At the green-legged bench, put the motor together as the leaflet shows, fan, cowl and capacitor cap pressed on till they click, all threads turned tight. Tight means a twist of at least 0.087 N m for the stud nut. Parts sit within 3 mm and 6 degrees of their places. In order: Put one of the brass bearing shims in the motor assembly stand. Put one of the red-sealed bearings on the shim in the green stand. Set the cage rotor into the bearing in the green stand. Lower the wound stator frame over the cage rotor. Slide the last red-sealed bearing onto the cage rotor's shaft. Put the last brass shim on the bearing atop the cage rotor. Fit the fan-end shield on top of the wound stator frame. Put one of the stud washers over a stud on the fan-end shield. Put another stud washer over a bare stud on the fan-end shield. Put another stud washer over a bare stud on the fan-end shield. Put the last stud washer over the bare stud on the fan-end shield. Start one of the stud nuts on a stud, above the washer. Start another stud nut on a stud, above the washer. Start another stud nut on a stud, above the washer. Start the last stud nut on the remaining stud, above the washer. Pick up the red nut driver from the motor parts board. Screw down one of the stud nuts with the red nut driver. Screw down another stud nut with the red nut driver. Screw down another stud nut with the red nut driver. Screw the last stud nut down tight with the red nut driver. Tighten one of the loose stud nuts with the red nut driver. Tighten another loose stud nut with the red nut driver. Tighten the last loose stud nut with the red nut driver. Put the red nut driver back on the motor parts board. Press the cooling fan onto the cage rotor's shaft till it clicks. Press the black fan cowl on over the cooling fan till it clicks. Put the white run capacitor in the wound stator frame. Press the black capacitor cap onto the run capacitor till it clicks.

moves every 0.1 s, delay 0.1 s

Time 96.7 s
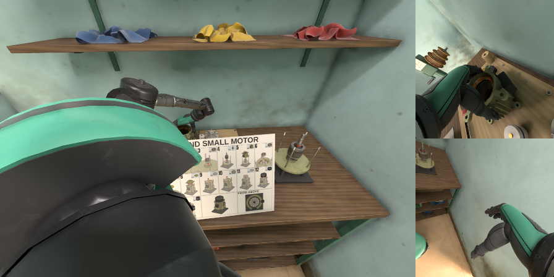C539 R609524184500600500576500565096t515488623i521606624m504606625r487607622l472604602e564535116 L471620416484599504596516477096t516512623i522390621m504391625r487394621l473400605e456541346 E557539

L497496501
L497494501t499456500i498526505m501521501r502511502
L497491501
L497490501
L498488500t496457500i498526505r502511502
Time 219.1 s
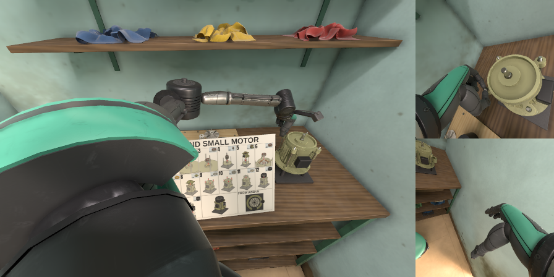C539 R609524184500600500576500565096t515488623i521606624m504606625r487607622l472604602e565536116 L589600383502600502434503425000t517465606i518443608m506456567r490458560l479460554e488542348 E557539

Lt500502500i499496500m500500502r500500502l500500502
Lm500500505r500502503l500500503
Lm500500506r500502504
Lm500500502
Lm500500502r500500502l500500502
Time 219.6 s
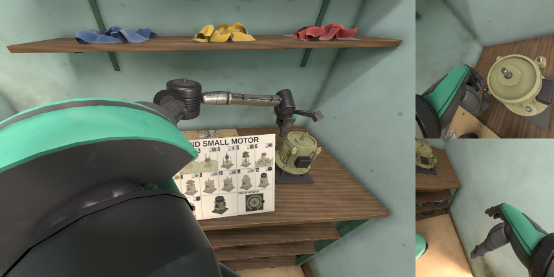C539 R609524184500600500576500565096t515488623i521606624m504606625r487607622l472604602e565536116 L589600383502600503434503425005t517467606i518438608m507457572r490460563l478460557e488542348 E557539

L500498500m500500502r500500502
L500494500
L500490500r500500501l500501501
L499489500
L499489500
L500490500l501500500
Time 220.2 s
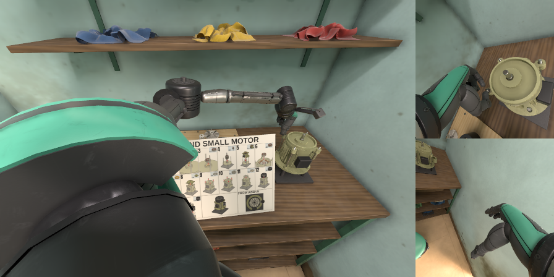C539 R609524184500600500576500565096t515488623i521606624m504606625r487607622l472604602e565536116 L589596383502600503434503425005t517467606i518438608m507457574r490460566l478461559e487541348 E557539

L500493500l501500500
hold
L500499500
hold
hold
L494501503t500506502i499495500
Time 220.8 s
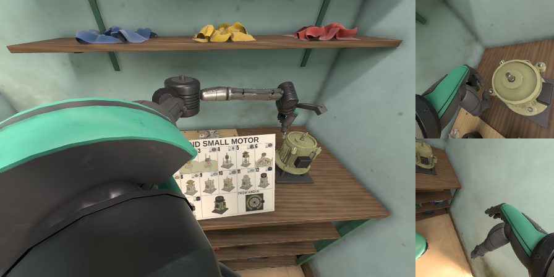C539 R609524184500600500576500565096t515488623i521606624m504606625r487607622l472604602e565536116 L589594383502600502434503425005t517467606i518438608m507457574r490460566l479461559e487540348 E557539

L486503506t500511501i499489500
L476505510500499500500t498515501i498484499
L468506513500498500500t497516506i498483507
L459509517499495500500t497516513i498483516
L452510520499493500500t499514515e464496500
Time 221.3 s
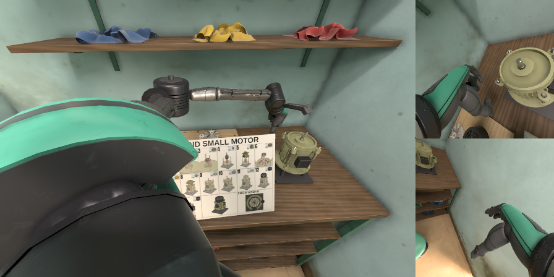C539 R609524184500600500576500565096t515488623i521606624m504606625r487607622l472604602e564536116 L580595387502600503435503424027t516482609i516423609m507457574r490460566l479461559e479541349 E557539

L448511522499489500500
L447511523499486501500
L447512523499484501500
L447511523499482501500
L447511523499481501500
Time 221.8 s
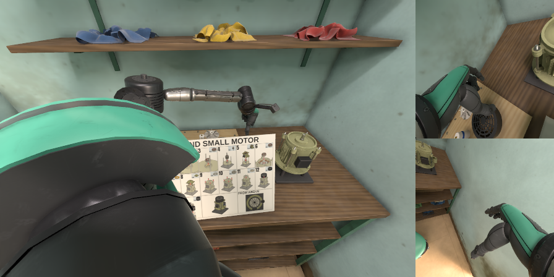C539 R609524184500600500576500565096t515488623i521606624m504606625r487607622l472604602e565536116 L554601398501600502451502413047t515495624i515411624m507457574r490460566l479461559e462539348 E557539

L448511523499481501500
L448511523500481500500
L448511522500480500500
L448511522499480501500
L448511523499481501500
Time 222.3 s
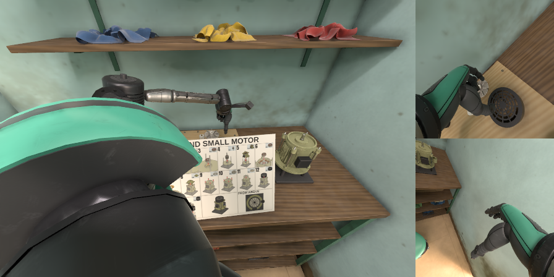C539 R609524184500600500576500565096t515488623i521606624m504606625r487607622l472604602e565536116 L527607409501600501483501401047t515496624i515411624m507457574r490460566l479461559e449538344 E557539

L448511523499481500500
L448511523500480500500
L448511522500480501500
L448513522499481501500
L451517521499482500500
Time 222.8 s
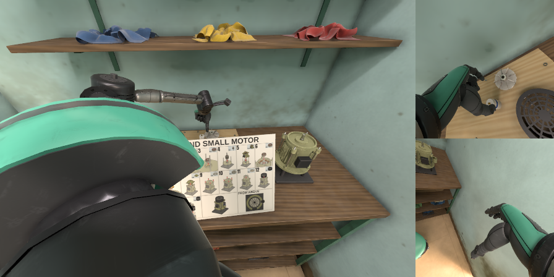C539 R609524184500600500576500565096t515488623i521606624m504606625r487607622l472604602e565536116 L498613422500600500521500402047t515496624i515411624m507457574r490460566l479461559e444537342 E557539

L454523520499483500500
L460527517500485500500
L467528515500487500500
L473525512500490500500
L479521509500492500500
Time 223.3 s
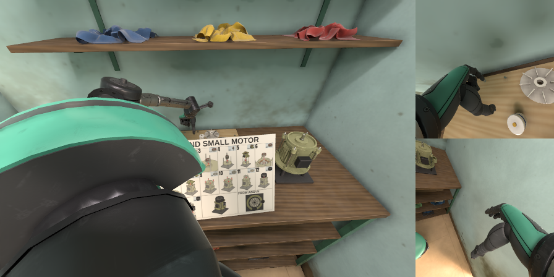C539 R609524184500600500576500565096t515488623i521606624m504606625r487607622l472604602e565536115 L477625431501600498546498411047t515496624i515411624m507457574r490460566l479461559e446540343 E557539

L484516507500494501500
L488512505501496501500
L492508503500497500500
L494505502500498500500
hold
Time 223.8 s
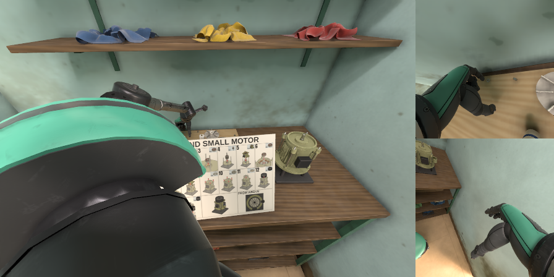C539 R609524184500600500576500565096t515488623i521606624m504606625r487607622l472604602e565536115 L470632433501600498553498415047t515496624i515411624m507457574r490460566l479461559e451544344 E557539

hold
hold
L500504504500499500500
L500509508
L500512508500499500500
L500511505
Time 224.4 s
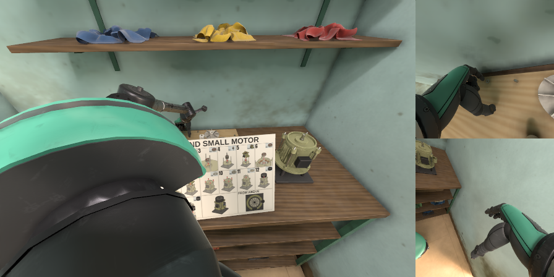C539 R609524184500600500576500565096t515488623i521606624m504606625r487607622l472604602e565536116 L470634435501600498555498416047t515496624i515411624m507457574r490460566l479461559e454546345 E557539

L500508501i500499500
L500504500
hold
L500502500500500500500
hold
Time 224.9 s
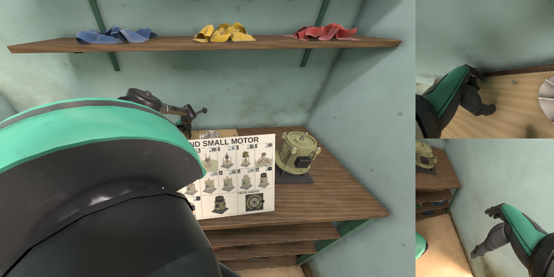C539 R609524184500600500576500565096t515488623i521606624m504606625r487607622l472604602e565536116 L470637437501600499555498416047t515496624i515411624m507457574r490460566l479461559e457549346 E557539

Li501500500
hold
L502501496
L504501493
L506501490
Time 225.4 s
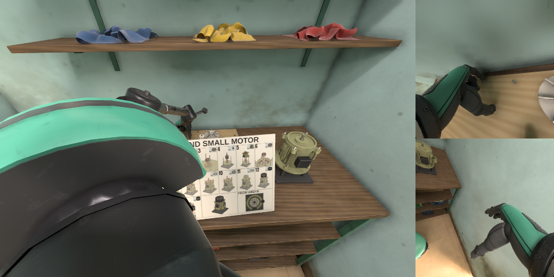C539 R609524184500600500576500565096t515488623i521606624m504606625r487607622l472604602e565536116 L470637436501600499555499417048t515496624i515409624m507457574r490460566l479461559e456548345 E557539

L508501489i500502501
L508501488i500504501
L508501488
L508501488i500506501
L508501489i500506501
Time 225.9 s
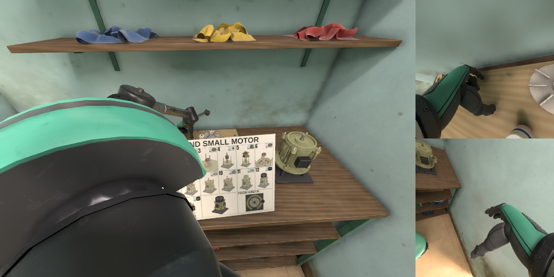C539 R609524184500600500576500565096t515488623i521606624m504606625r487607622l472604602e565536116 L473637431501600499555499417049t515496624i515407624m507457574r490460566l479461559e453546345 E557539

L508501489i501507501
L508501488i501507500
L507501489
L506501490i500506500
L505501492i500504500
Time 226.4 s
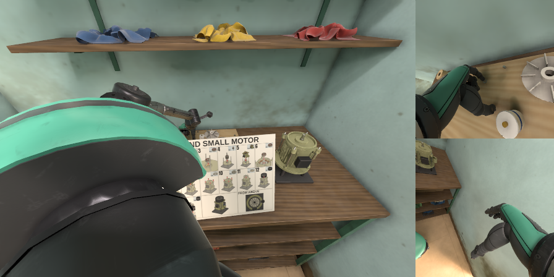C539 R609524184500600500576500565096t515488623i521606624m504606625r487607622l472604602e565536116 L477637426501600499555499417046t515496624i515412624m507457574r490460566l479461559e450544344 E557539

L504501495
L502502497i500503500
hold
Li500503500
Li500503500
L500499500500500500500t500499498i500504495
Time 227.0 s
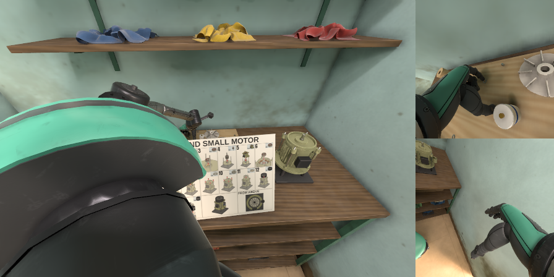C539 R609524184500600500576500565096t515488623i521606624m504606625r487607622l472604602e565536116 L478637424501600499555499417047t515496624i515411624m507457574r490460566l479461559e449544344 E557539

L499494502500501500500t500495493i500508487
L497488504500503500500t501489484i501510484
L493489509500506501500t501489485i501509488
L490494513501510501500t501489489i502510495
L490500513502510501500t501490496i501510499
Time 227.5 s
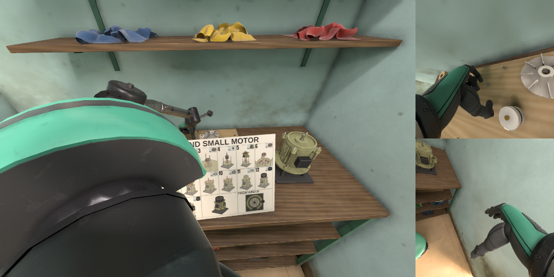C539 R609524184500600500576500565096t515488623i521606624m504606625r487607622l472604602e565536115 L477635425500600499553499415033t516487613i516422610m507457574r490460566l479461559e448542343 E557539

L492503511502508501500t501489499i501512500
L495503507501506500500t501490500i500505500
L497502505501504500500i501505500
Li500503500
Lt500501500i500501500
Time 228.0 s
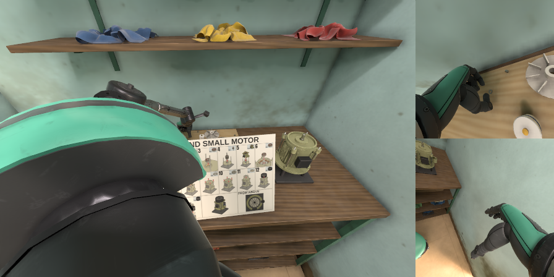C539 R609524184500600500576500565096t515488623i521606624m504606625r487607622l472604602e565536115 L473635430499600502540502408010t517471607i518435608m507457574r490460566l479461559e447543343 E557539

Lt500502499i501504499m500500498r500499499l500500499
L499500500t500499500i500501500m499500500r500499500l500501500
Lt500500499l500501500
L500501500t500499500m500500501r500500501l500500501
L500505499i500501500
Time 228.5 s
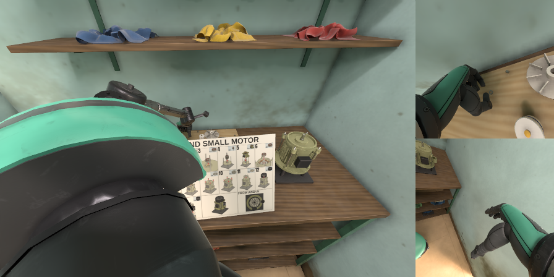C539 R609524184500600500576500565096t515488623i521606624m504606625r487607622l472604602e565536116 L473635431499600502539502408008t517470606i518439607m506457574r490459565l479461559e448543343 E557539

L500511499t500497500i500503499m500500499r500500499l500499499
L500514499t500498500i500500501m500500501r500501500l501500500
L500514499t500498499i500502499m500500499r500500499l501500499
L499511500t500499500i500499500m500500501r500500501l500500501
L500507500i500499500
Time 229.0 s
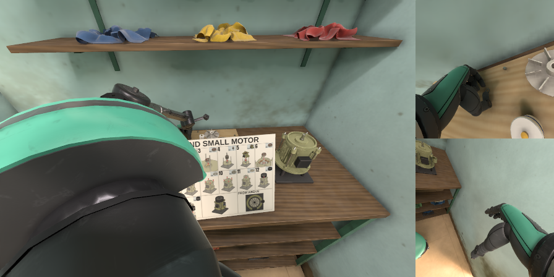C539 R609524184500600500576500565096t515488623i521606624m504606625r487607622l472604602e565536116 L473640430499600502539502408005t517468606i518439608m506457574r490460566l479461559e450545343 E557539

L500504500
L500502500
Lt500500501
hold
hold
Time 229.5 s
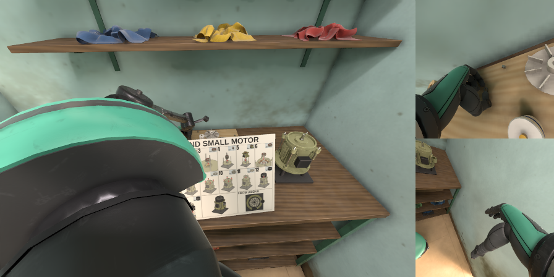C539 R609524184500600500576500565096t515488623i521606624m504606625r487607622l472604602e565536116 L473642431499600502540503408004t517467606i518439607m506457574r490460566l478461560e451546344 E557539

Lt500495501i500504501
hold
Li500505500
L500502500i501505500
Li501505500
Lt500502499i500502499r500500499l501500499
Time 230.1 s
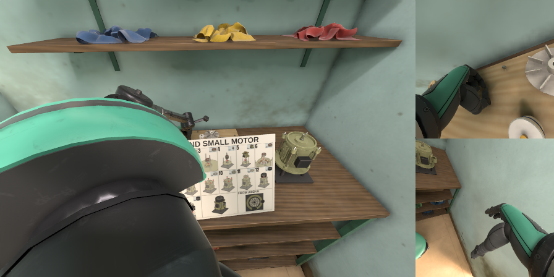C539 R609524184500600500576500565096t515488623i521606624m504606625r487607622l472604602e565536116 L472642431499600503540503408000t517464607i518442608m506457574r490460566l478461560e451546344 E557539

L501502499t500499497i500503497m500500497r500500497l501500497
L501501499
Lt501496498i501504499m500500497r500500497
Lm500500497r500500497l500500498
Lm500500497l501500498
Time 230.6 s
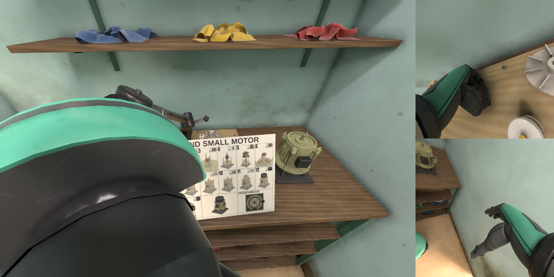C539 R609524184500600500576500565096t515488623i521606624m504606625r487607622l472604602e565536116 L473642431499600502540503408000t517465606i519443607m506457571r490460563l479461557e451546344 E557539

Lm500500497r500500497l501499498
L500501500i500504498m500500497r500500497l500499498
L500497500
L501491500m500500497r500499498l500500498
L503481499501501500500
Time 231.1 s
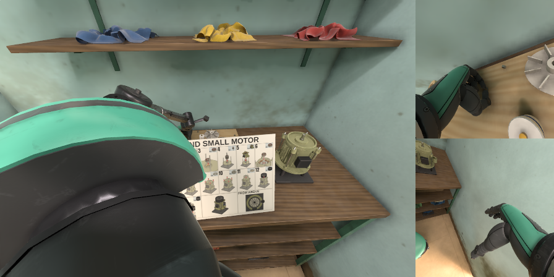C539 R609524184500600500576500565096t515488623i521606624m504606625r487607622l472604602e565536116 L473641430499600502539502408000t518465606i518444608m506457567r490460559l479460554e450546344 E557539

L508473496501502500500t500498499i501503499m500499499l500499499
L517466491500504500500m500499501
L527464486500507500500m500499502r500499501l500500501
L537464481500509500500m500500502
L543467478499510500500t500496499i500503498
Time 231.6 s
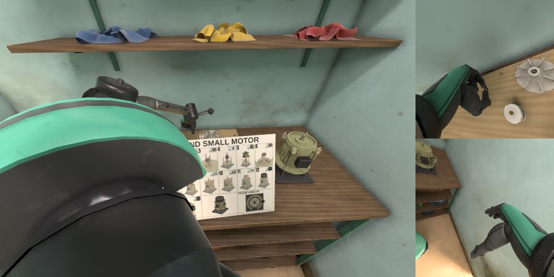C539 R609524184500600500576500565096t515488623i521606624m504606625r487607622l472604602e565536116 L481626426499600504533504406000t518465606i519444608m506456566r490459559l478459553e444539342 E557539

L547472477499511500500i500504498
L549478475500512500500m500500499
L551481474500512500500t501495498m500500498r499500499l500499499
L551482474499512500500
L551483474499512500500t501496498
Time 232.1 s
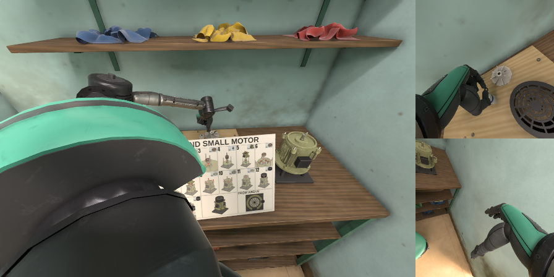C539 R609524184500600500576500565096t515488623i521606624m504606625r487607622l472604602e565536116 L505614414499600504514504401000t518465607i518444608m506456566r490458559l478459553e442537341 E557539

L551483474500512500500t500497498i501503498l501500500
L551483474500512500500m500500501r500500501l501501501
L551482474500512500500m500500502
L551483474500512499500
L551483474500512499500e524504508
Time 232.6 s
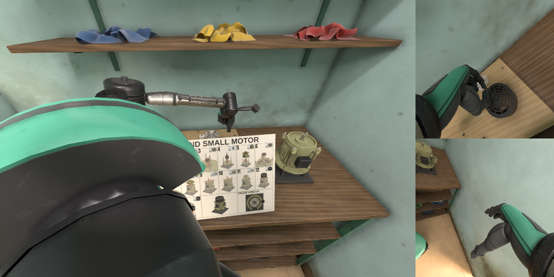C539 R609524184500600500576500565096t515488623i521606624m504606625r487607622l472604602e565536116 L531605401500600504493504400000t518465607i519444608m506456567r490458559l479460554e450540344 E557539

L550483474500512500500
L551482474500512500500
L551483474499512500500
L551482474500512500500
L551483474500512500500
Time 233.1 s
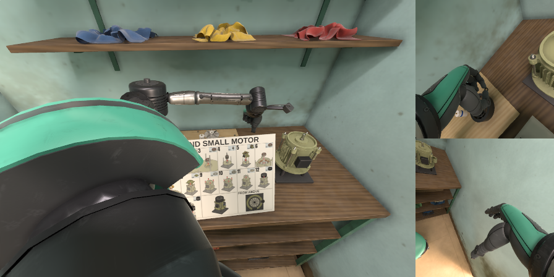C539 R609524184500600500576500565096t515488623i521606624m504606625r487607622l472604602e565536116 L558596387501600503472503404000t518465607i519444608m506456567r490458559l479460554e464542348 E557539

L551482474500512499500
L551483474500512500500e538499500
L550482474500512500500e540497498
L550483474500512500500e540497496
L550486474500512499500e539497494
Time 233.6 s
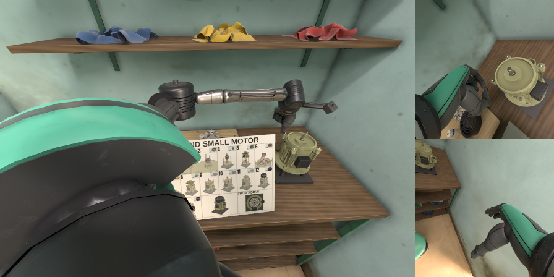C539 R609524184500600500576500565096t515488623i521606624m504606625r487607622l472604602e564536115 L584588374501600503452503412000t518465607i519444608m506456567r490458559l479460554e483543348 E557539

L547493476501511499500
L542502479501510499500
L535511482500508500500
L528515486500507500500
L521514489500505499500i500504498
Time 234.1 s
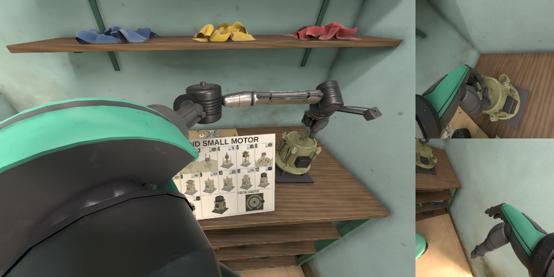C539 R609524184500600500576500565096t515488623i521606624m504606625r487607622l472604602e565535116 L605587363501600502437503422000t518465607i519444608m506456567r490458559l479460554e502543344 E557539

L515512492500504499500t501496498m500500499r500500499
L511508494m500500498l500499499
L507505497500502499500t501495498m500499498r500499498
L504502498t501497499i501503498r500499499
Lt500497499m500500501r500500501l501501500
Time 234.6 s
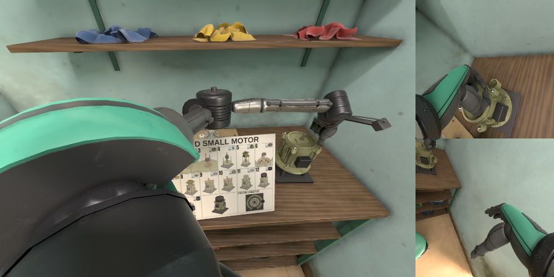C539 R609524184500600500576500565096t515488623i521606624m504606625r487607622l472604602e565535116 L612592360502600502433503426000t518465607i519444608m506456565r490458558l478459553e508546341 E557539

Ll501501501
Lm500501502
L500500500r500500501l500500501
L500502499
L501504498
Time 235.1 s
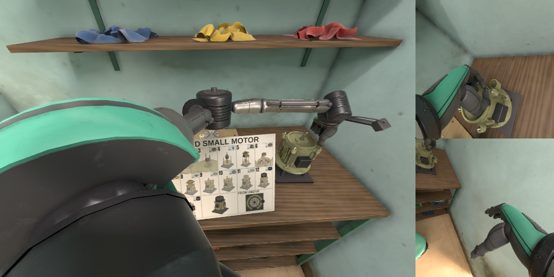C539 R609524184500600500576500565096t515488623i521606624m504606625r487607622l472604602e565535116 L612592360502600502433503426000t518465607i519444608m506456567r490458560l479460554e508546341 E557539

L501506497
L501506497
L501505498
L501503498
L500502499
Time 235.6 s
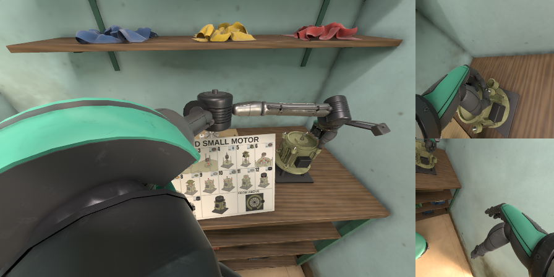C539 R609524184500600500576500565096t515488623i521606624m504606625r487607622l472604602e565535116 L613595359502600502433503426000t518465607i519444608m506456567r490458560l478460554e509547340 E557539

L500502500
L500502502
L500502502
L500502502
L500502502
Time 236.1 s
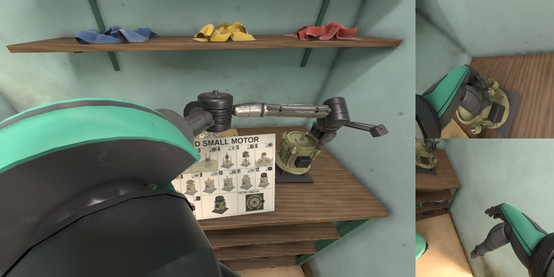C539 R609524184500600500576500565096t515488623i521606624m504606625r487607622l472604602e565535116 L613596359502600502433503426000t518465607i519444608m506456567r490458560l478460554e509548340 E557539

L500502501
L499502501
hold
L500501502
L500501501
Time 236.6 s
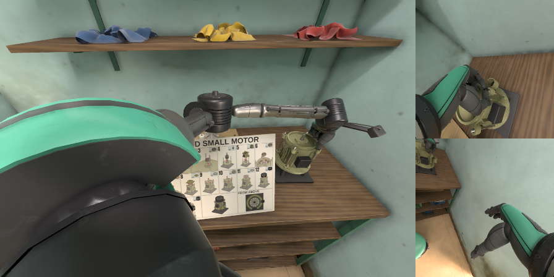C539 R609524184500600500576500565096t515488623i521606624m504606625r487607622l472604602e565535116 L613597360502600502433503426000t518465607i519444608m506456567r490458560l478460554e509548340 E557539

L500502500
L500503500
L500504500
L500504500
L500503499
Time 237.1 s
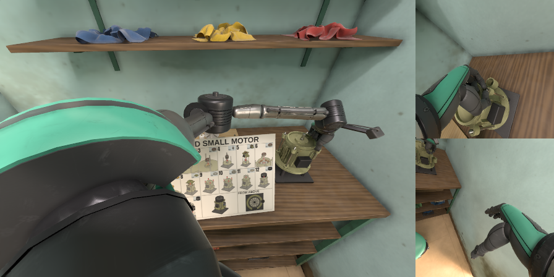C539 R609524184500600500576500565096t515488623i521606624m504606625r487607622l472604602e565535116 L613599360502600502433503426000t518465607i519444608m506456567r490458560l478460554e509548340 E557539

L500502499
L500502499t501496498i500502499m500500501
L500501500
hold
hold
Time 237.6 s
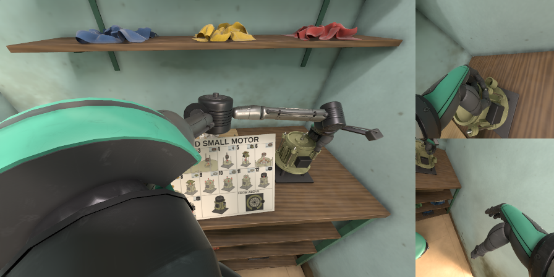C539 R609524184500600500576500565096t515488623i521606624m504606625r487607622l472604602e565535116 L613600360502600502433503426000t518465607i519444608m507457568r490458560l478460554e509549340 E557539

Lt500498499i500501499
Lt499500500i500501500
Lt500501500i500499500
Lt500502500i500498500
Lt500503501i500497500
